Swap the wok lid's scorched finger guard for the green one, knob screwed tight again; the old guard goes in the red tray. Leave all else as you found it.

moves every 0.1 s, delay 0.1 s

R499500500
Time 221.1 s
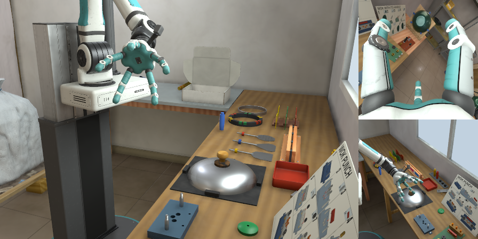C517 R470537466495540408405526516158t500410647i585472647m553573647r447573647l415472647e418449582

B504499500
B515495500
B527491500
B533489501
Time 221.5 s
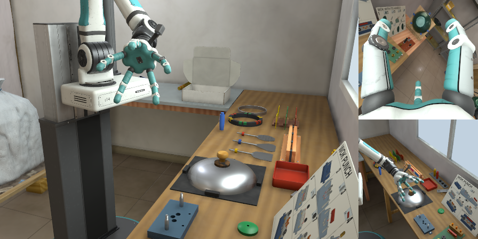C517 R472536464495539408405527516158t500410647i585472647m553573647r447573647l415472647e419449580

B531490501
R499499500 B521493500
hold
hold
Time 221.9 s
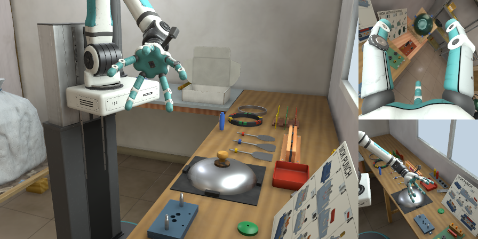C517 R481537452495540409405526517158t500410647i585472647m553573647r447573647l415472647e427449569

hold
hold
hold
hold
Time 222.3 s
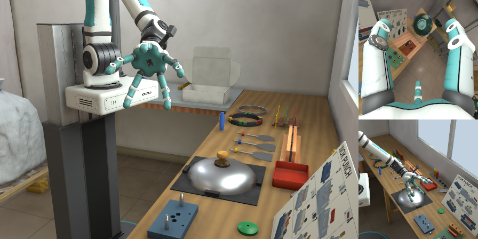C517 R479536454495540408405526516158t500410647i585472647m553573647r447573647l415472647e427449569

hold
hold
R504504507502500495500t500502500i498501500m499498500r501498500l502501500
R509510514505500489500t500506500i494502500m497495500r503495500l506502500
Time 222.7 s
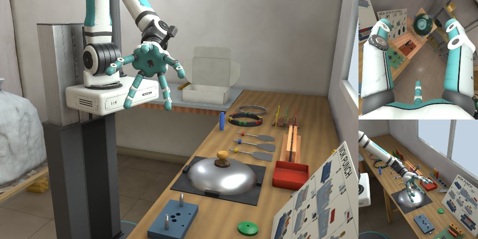C517 R480537454496540409405527517158t500410647i585472647m553573647r447573647l415472647e427449569

R513515520508501484500t500509500i492503500m495493500r505493500l508503500
R517518525510501481500t500510500i490503500m494492500r506492500l510503500
R521521529513501479500t500509500i490503500m494492500r506492500l510503500
R523524532515502478500t500507500i490503500m493491500r507491500l510503500
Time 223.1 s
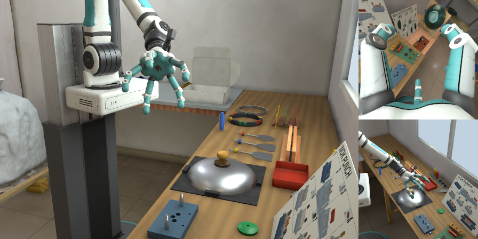C517 R487544464506551414415548522143t500421647i575476647m547564647r453564647l425476647e425449571

R523525533517504478500t500506500i490503500m494491500r506491500l510503500
R523525533518504479500t500505500i490503500m494491500r506491500l510503500
R524525533519505482500t500506500i490503500m494491500r506491500l510503500
R524525533520506484500t500507500i490504500m493491500r507491500l510504500
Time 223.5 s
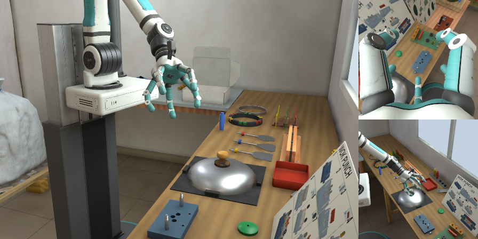C517 R498556479521567428436565542120t500429647i563479647m539554647r460554647l437479647e424449572

R524525532520507486500t500508500i490504500m493491500r507491500l510504500
R524526532521507488500t500509500i489504500m493491500r507491500l511504500
R525525532521508491500t500509500i489503500m493491500r507491500l511503500
R525525533521510493500t500509500i489503500m493491500r507491500l511503500
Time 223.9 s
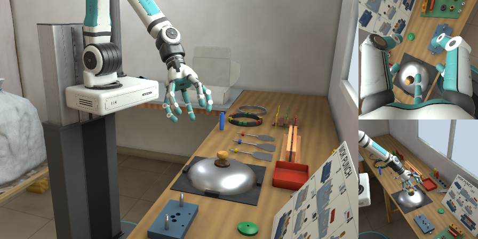C517 R510568494529581448456559567097t500438647i552484647m532543647r468543647l448484647e428449568

R525526533520511495500t500508500i495501500m497496500r503496500l505501500
R524526533520511498500t500509500i495502500m497495500r503495500l505502500
R524526533519512500500t500510500i496501500l504501500
R525526533518512502500t500503499i494502499m497495499r504495499l506502499
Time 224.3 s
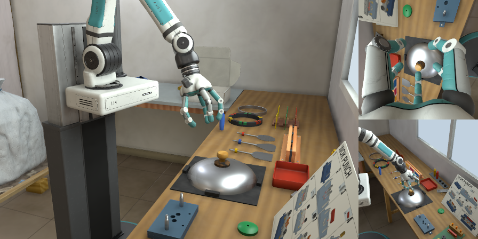C517 R522580510527591469473538589078t500449647i544486647m527537647r473537647l456486647e439450563

R525526533517513505500t500513497i480507494m488483494r512484494l520507494
R525525533516514507500t500503500i499500500m499500500r500500499l501500500
R523523531513513507500t500504499i497501499m498498499r502498499l503501499
R520520527510512507500t500498501i509497502m506508502r494508502l491497502
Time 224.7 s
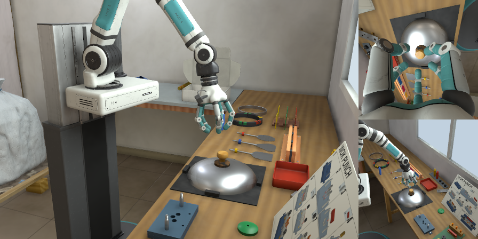C517 R534591525514598488491514599059t500458646i533489645m521528645r479528645l467489645e457455557

R516517523508511507500i506498501l494498501
R513514519507509506500
R510511515505507505500
R508507511503506504500
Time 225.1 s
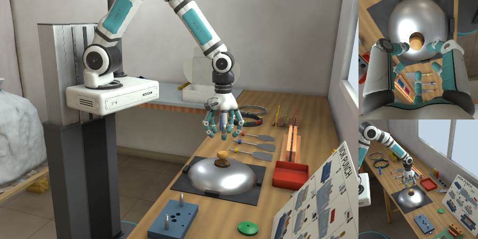C517 R541599535503600498506502600069t500457646i540487646m525534646r475534646l460487646e471461556

R504503506
hold
R498499499
hold
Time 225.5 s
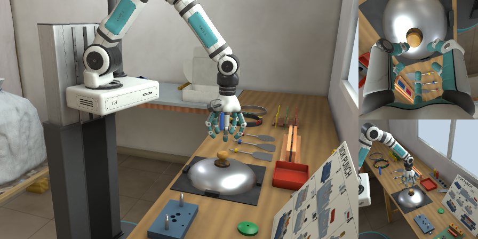C517 R543601537500600499510501600070t500457646i541487646m525534646r475535646l459487646e475464556

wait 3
R498498499
hold
hold
R498499500
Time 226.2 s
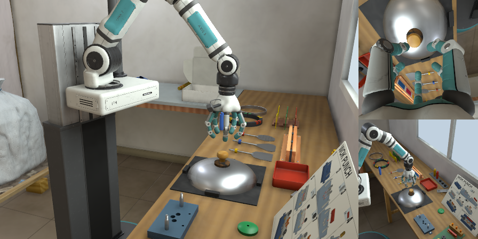C517 R542601537500600500510500600070t500457646i541487646m525534646r475535646l459487646e475464556

hold
R498500499500505500500t500503500i497501500m498498500r501498500l503501500
R498501498500513500500t500504500i496501500m497497500r502497500l504501500
R498503497501522500500t500504500i496501500l504501500
R498504495501529500500t500504500i497501500m498497500r502497500l503501500
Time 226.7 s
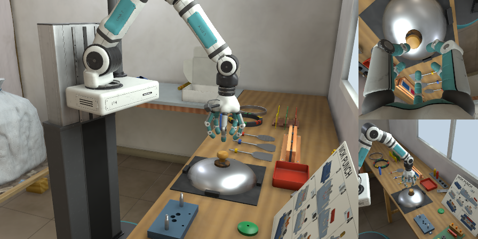C517 R542601536500600500523500597065t500460646i538488646m524532646r476533646l462487646e475464556

R498505494500535500500i496501499m498497499l504501499
R497505494499540500500t500510497i486505495m492489496r508489496l514505495
R497506494500543500500t500501500i499500500m500499500r501499500l501500500
R497506494500545499500t500504499i495502499m497496499r503496499l505502499
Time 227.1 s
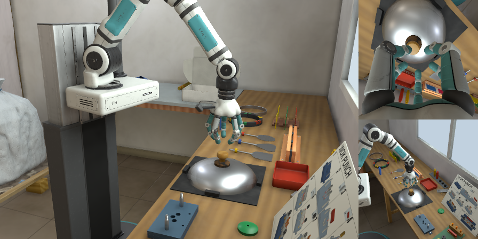C517 R541604534500600500572500570050t500467645i530490644m519526644r480527645l470490644e476465554

R497507493500545500500t500495502i506498503m504505503r497504503l494498503
R496507493500544500500t500497501r498503502
R497508494500542500500
R498510496500539500500
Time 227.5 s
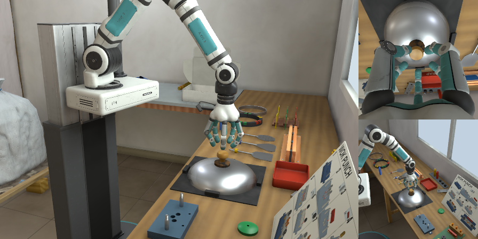C517 R541607531500600500600500509056t500464646i534489646m521529647r479529647l466489647e478467552

R498513497500533500500
R498515497500527500500i501500500l499500500
R498514498500522499500
R498512500500516499500
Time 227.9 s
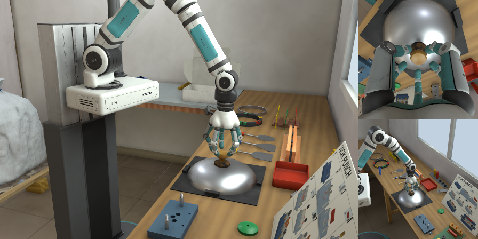C517 R540614530500600500592501462058t500463646i535489647m522530647r478530647l465489647e481470550

R498507500500509500500
R499502500
hold
hold
R499500500t500503500i496501500m497496500r502497500l504501500
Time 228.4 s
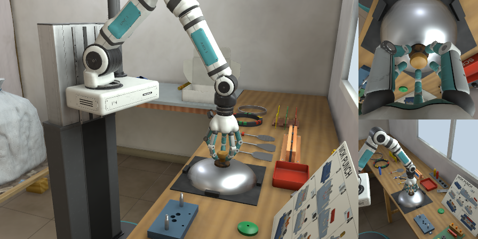C517 R540617530500600500587500451058t500463646i535489647m522530647r478530647l465489647e483472549

R499500500500499500500t500507500i493502500m495494500r505494500l507502500
Rt500510500i490503500m493491500r506492500l510503500
R499499500500498500500t500511501i489504500r507491500l511504500
Rt500505500i494502499m496495499r503495499l506502499
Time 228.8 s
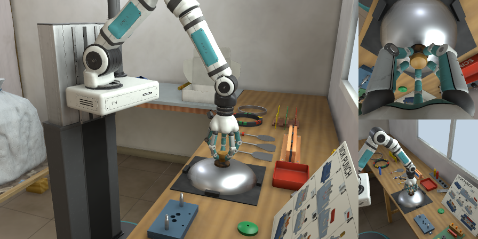C517 R540617530500600500588500452043t500471647i528491647m517524647r483524647l472491647e483472549

R499499500500498499500t500505500i495502499m499499499r501499499l505502499
R499500500500497499500t500508496i488504494m491488494r508489494l512504494
R499500500500496500500t500516491i478507488m486479487r515480487l523508487
R499501500500492500500t500519489i474508484m483475483r518476483l527509483
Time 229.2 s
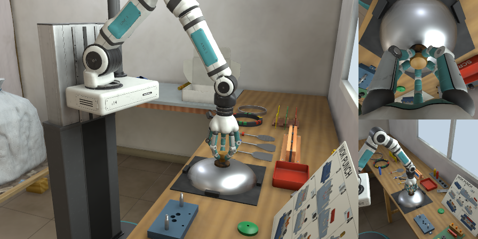C517 R540617530500600500590500456037t500475647i524493647m515522647r484522647l475492647e483472549

R499503500500486500500t500517490i476507486m484477485r517478485l525509485
R499505500500477500500t500519489i474508484m483476483r518477483l527510483
R499506500500467500500t500521488i472509482m482474481r519475481l529511481
R499506500500458500500t500523487i470510480m481473479r520474479l531512479
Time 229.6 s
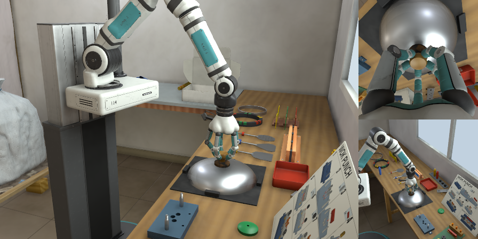C517 R540617530500600500598500482035t500475646i523492646m515521646r484521646l476491646e484472549

R499506500500452500500t500524485i468510478m480471477r522472477l533513477
R499506500500450500500t500525485i467511477m479471476r522471477l534512476
R499506500500450500500r522471476
R499506500500450500500i466511475m478470474r522470475l535512475
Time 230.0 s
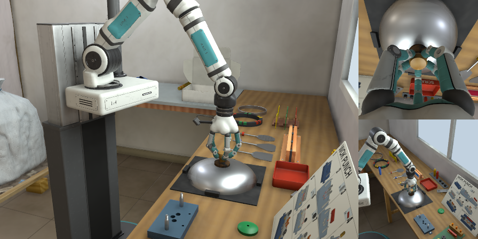C517 R540618530500600500586500552034t500475646i523492646m515520646r485520646l476491646e484472549

R499506500500449500500t500526484l535513475
R499506500500449500500i465511475m478469474
R499506500500449501500l535513474
R499506501500449501500
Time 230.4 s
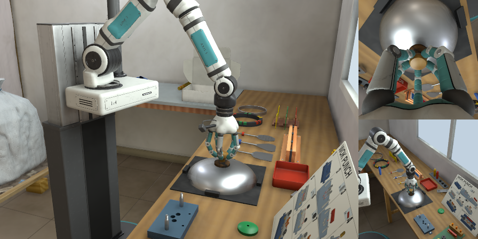C517 R540618530500600500526500597034t500476645i523492645m515520646r484520646l476491646e484472549

R499506501501450500500
R499506501501450500500
R498506501500449500500
R498506501500449500500i465512474r523469474l536513474
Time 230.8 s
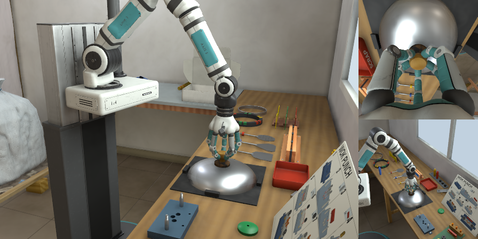C517 R541618530500600500452500587034t500476645i523492645m515520646r485521646l476491646e484473549

R498506501500453500500
R498506501500471501500
R498506501500490501500
hold
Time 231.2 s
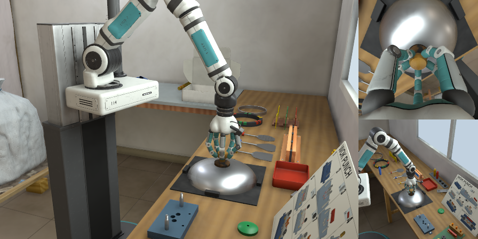C517 R541618530500600500413500550034t500476645i523493645m515521646r485521646l476491646e484472549

hold
R498504501t500514493i480506489m487482489r513483489l520507489
R498502501t500501500i499500500m500499500r500499500l501500500
R498501501t500499500i501500500m500501500r500501500l499500500
R498500501
R498499500500501500500t500500499m500500499r500500499
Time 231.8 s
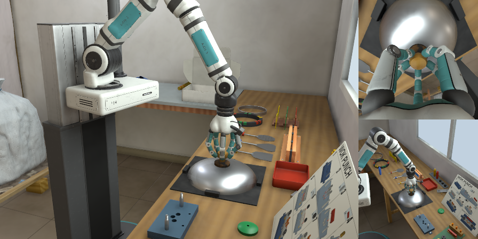C517 R541617530500600500413500549038t500474646i525492646m516522647r484522646l475491646e484472550

R498499500500503500500t500500499i500500499l499500500
R498499500500511500500t500496500i504499500m502504500r497503500l496499500
R498499500500521500500t500491500i509497500m505508500r494507500l491498500
R498499500500534499500t500490500i510497500
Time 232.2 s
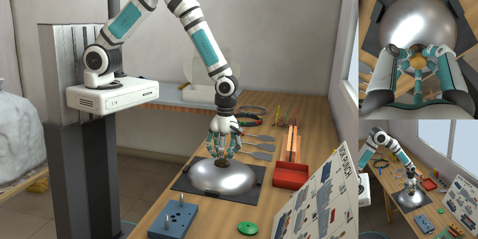C517 R541617530500600500417500556041t500472646i527491646m517523646r483523646l473491646e484472550

R499499500500545499500t500494501i506498501m503504501r497504501
R499499500500550500500i502499501
R499499500500551500500
R499499500500550500500t500501500
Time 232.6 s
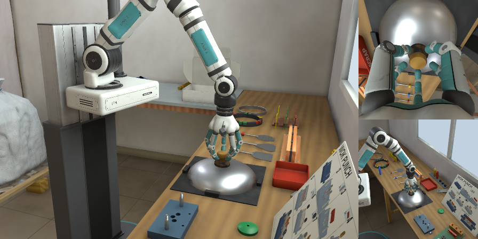C517 R540617530500600500467500594057t500463647i535489647m521530647r478529646l466489646e484472550

R499499500500550500500
R499499500500551500500
R499499500500551500500
R499499499500551499500
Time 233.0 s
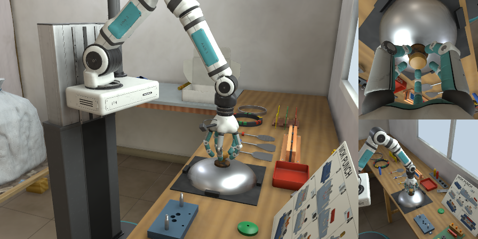C517 R540617530500600500542500591056t500464647i535488647m521529647r478529647l465489646e484472550

R498499499500551499500
R498499500500551500500
R499499500500550500500
R499500500500550500500
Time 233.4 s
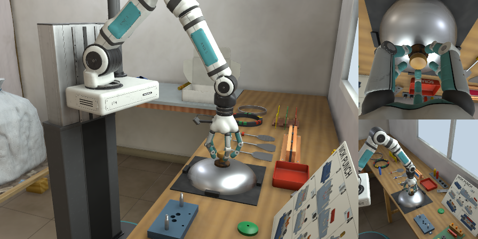C517 R540617530500600500594500534056t500464647i535488647m521529647r478529647l465489646e483472550

R499500500500551500500
R499499500500551500500
R499499500500551500500
R499499499500551499500
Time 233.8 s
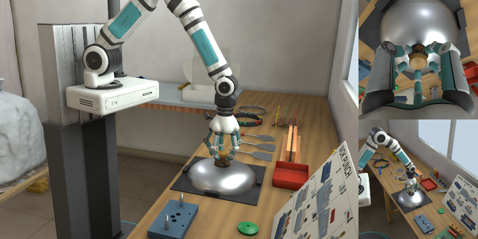C517 R540617530500600500591500459056t500464647i535488647m521529647r478529647l465489646e484472550

R498499499500550499500
R498499500500550500500
R499499500500551500500
R499499500500551500500
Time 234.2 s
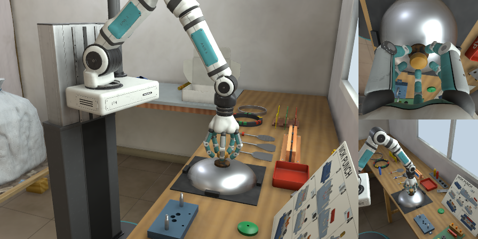C517 R540617530500600500536500407056t500464647i535488647m521529647r478529647l465489646e484472550

R499499500500551500500
R499499500500551500500
R499499500500551499500
R499499499500550499500
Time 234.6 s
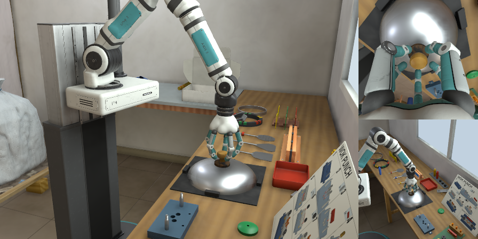C517 R540617530499600500459500409056t500464647i535488647m521529647r478529647l465489646e484472550

R498499499500550500500
R498499500500551500500
R499499500500551500500
R499499500500550500500
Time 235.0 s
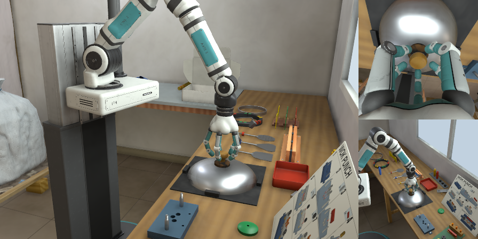C517 R540617530500600500407500464056t500464647i535488647m521529647r478529647l465489646e483472549

R499499500500537500500
R499499500500517500500
hold
hold
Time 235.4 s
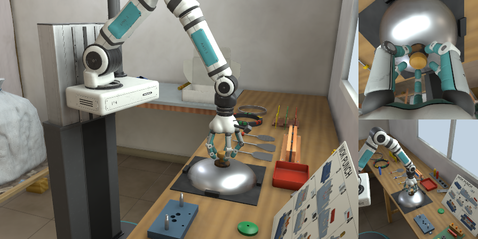C517 R541617530500600500401500516056t500464647i535488647m521529647r478529647l465489646e484472549

R498500500500499500500t500502500i497501500m498497500r502498500l501500501
R498500500500498500500t500506500i494502500m496494500r504495500l504501501
R499500500t500509500i491503500m494492500r506493500l508503500
R499500500500498500500t500505500i494502500m496495500r503496500l510504500
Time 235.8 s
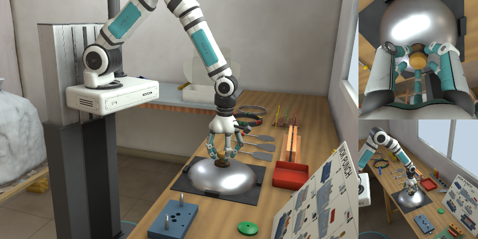C517 R540617530500600500401500515052t500466647i533489647m520527647r480527647l466489647e484472549

R499500500500497500500t500505500i494502500m496495500r504496500l506502500
R499499500500495500500t500504500i496502500r503496500l505502500
R499499500500490499500t500509496i487504494m492489493r508490494l511503494
R499499500500482499500t500514493i479506488m487481488r512483489l520506489
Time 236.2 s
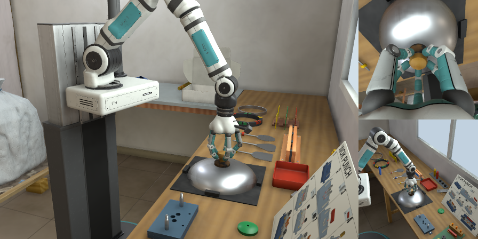C517 R540618530499600500401499510039t500472647i527492647m515522648r484522647l474492647e484472549

R498499500500468500500i480505489m488482489r511484490l518506490
R499498500500456500500t500511494i484505491m491485491r509488492l515505492
R499498500500451500500t500512494i483505491m490484491r510487492l516506492
R499498500500449500500t500514493i480506489m488481488r512484489l519507489
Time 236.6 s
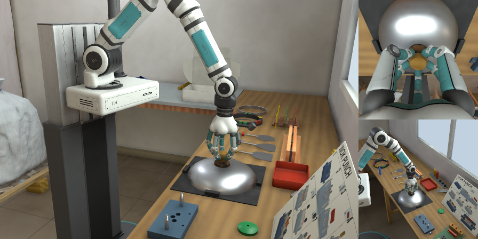C517 R540618530500600500406500465035t500474646i525492646m514521646r485520646l475492646e484472549

R499498500500449500500t500518491i475507485m486478485r515480486l523508486
R499498500500449500500t500518490i474508484m485477483r515479485l524508485
R499498500500449500500
R498498500500449500500t500518490l525508485
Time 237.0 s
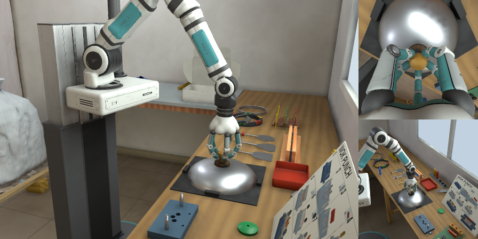C517 R540618530500600500458500409035t500474646i524492646m514521646r485520646l476492646e484472549

R498498499500449500500t500519490i473508484m485476483r516478484
R499498499500449500500i472508483m484475482l526509484
R499498500501449500500t500520489r517477483l527509483
R499498500501449500500
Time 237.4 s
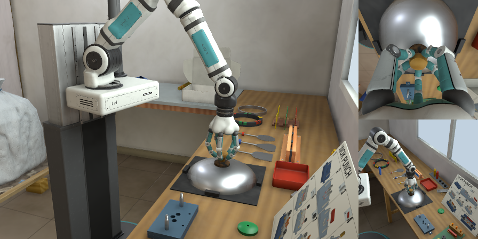C517 R540618530500600500534500406034t500474645i524492646m514521646r485520646l476492646e484472549

R499498500500450500500
R499498500500450500500
R498498500500449500500
R498498500500449500500
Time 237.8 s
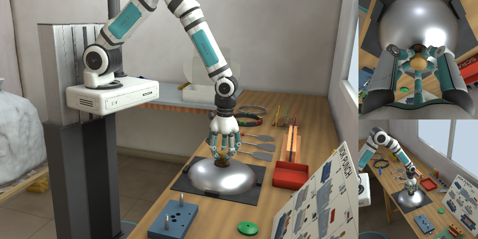C517 R541618530500600500590500457034t500474645i524492646m514521646r485520646l476492646e484472549

R498498500500449500500
R499498499501449500500
R499498499501449500500
R499498500500449500500
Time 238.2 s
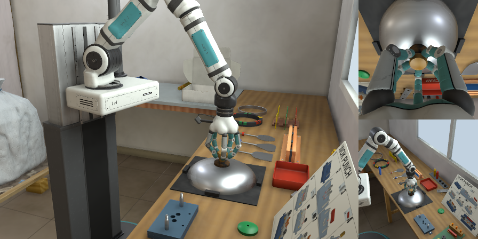C517 R540618530500600500594500533034t500474645i524492646m514521646r485520645l476492646e484472549

R499498500500449500500
R499498500500449500500
R499498500500449500500
R499498500500449500500
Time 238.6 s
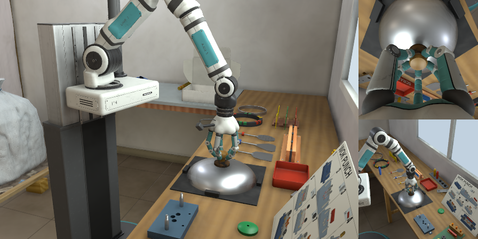C517 R540618530500600500544500590034t500474645i524492646m514521646r485520645l476492646e484472549

R499498499500449500500
R499498499500449500500
R499498499500450500500m485474482l526508484
R498498500500450500500
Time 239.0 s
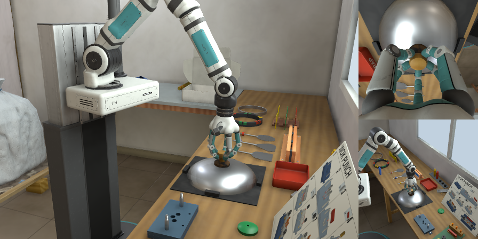C517 R540618530500600500467500595034t500474645i524492646m514521646r485520645l476493645e484472549

R499498500500449500500
R499498500500462500500
R499498500500483500500
Rt500517491i476507486m487478485r513481487l522507487
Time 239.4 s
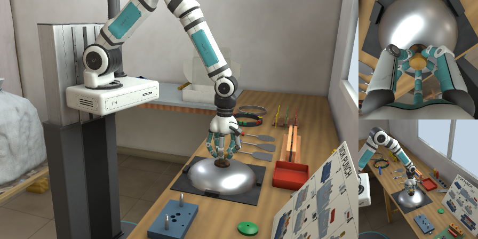C517 R540618530500600500414500552034t500474645i524492646m514520646r486520645l476492645e484472549

Rt500514494i480505490m490481489r511484491l518506491
Rt500514493i480505489r511484490
Rl518506490
Rt500510496i485504493m492486493r508488494l513504494
Rt500503498i495501498m498496498r502497498l504501498
R499498500500501500500t500499500i500501500m500501500r500501500l499500500
R499498500i501500500
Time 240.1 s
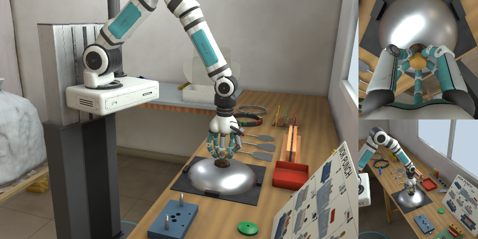C517 R540618530500600500413500549037t500473646i525491646m515521647r485521646l475492646e484472549

R499497500500501500500m500500499r499500500
R498497500500504500500t500499500m500500499r499500500l499500500
R498498500500510500500t500497499i502499499m502502499r498502499l497499499
R499498499500527500500t500492500i507498499m505507500r495506500l492497500
